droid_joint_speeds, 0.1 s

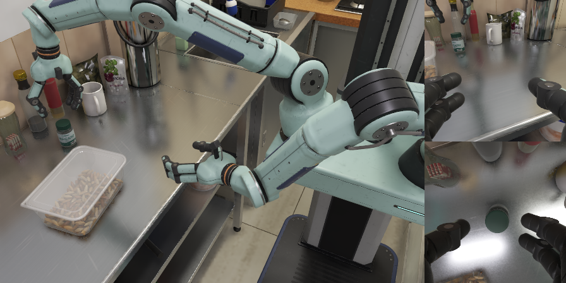R joints 41 40 -56 64 13 75 87, 285 -893 142, 4 -11 -99, -95 31 -8, 68, tips 0 -46 177, 15 44 178, -15 44 178. L joints -43 77 11 101 103 54 -101, 248 -473 81, -30 -92 -24, -95 31 0, 89, tips 0 56 177, 15 -55 178, -15 -55 178. Torso joints 529. Camera 954 -29 811, -69 -35 -63, -45 89 0

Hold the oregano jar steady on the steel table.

[-0.56, -0.48, -0.24, 0.72, 0.12, -0.82, 0.19, 0.55, 0.000, 0.000, 0.000, 0.000, 0.000, 0.000, 0.000, 0.000, 0.000, 0.00, 0.01, 0.00, -0.02, -0.01, -0.01, 0.02, 0.41, 0.000, 0.000, 0.000, 0.000, 0.000, 0.000, 0.000, 0.000, 0.000, -0.001]
